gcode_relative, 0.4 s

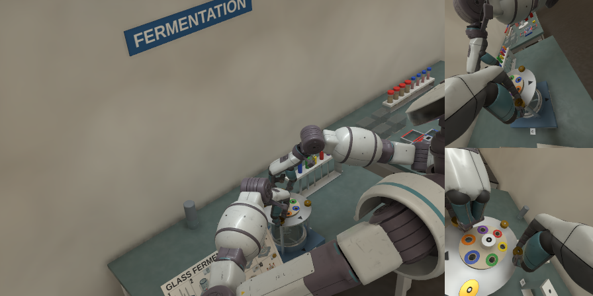R 676 -18 210, 0 1 -100, 75 67 1, 7, tips 21 38 153, 23 78 154, 9 54 87. L 560 103 210, 2 0 -100, -36 93 -1, 6, tips 20 -40 152, 23 -79 154, 8 -54 87. Base. Camera -386 929 1378, 70 -46 -55, -61 -78 -12

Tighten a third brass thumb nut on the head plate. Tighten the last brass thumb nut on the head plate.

T1 G91 G1 X-1.3 Y-0.5 Z0.4 A0.1 B-0.2 C-33.7 S0.0
T1 M100 (thumb) -2.2 -15.6 6.4
T1 M100 (index) -3.0 15.9 6.8
T1 M100 (middle) 0.0 0.2 -2.5
T2 G91 G1 X-0.2 Y-1.2 Z1.0 A0.0 B0.0 C-33.8 S0.0
T2 M100 (thumb) -3.8 21.0 10.4
T2 M100 (index) -4.7 -20.4 10.8
T2 M100 (middle) 0.0 -0.3 -2.6
